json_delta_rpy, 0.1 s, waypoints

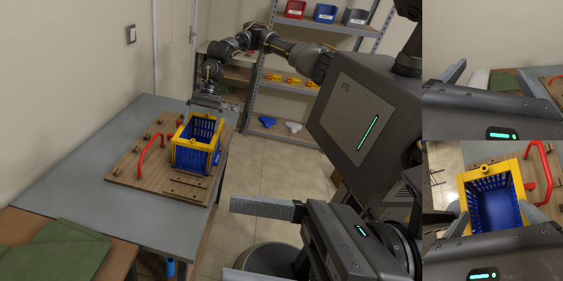R 489 -269 164, 19 55 -82, 95 -32 0, 110. L 509 377 448, 97 -24 -7, -25 -90 -36, 110. Base. Camera 569 507 653, -13 -80 -58, -99 9 11

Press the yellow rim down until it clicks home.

{"right": {"position": {"x": -0.4, "y": 0.2, "z": -3.8}, "rotation": {"roll": -0.6, "pitch": -0.1, "yaw": 0.2}}, "left": {"position": {"x": 0.6, "y": 0.0, "z": -0.5}}}
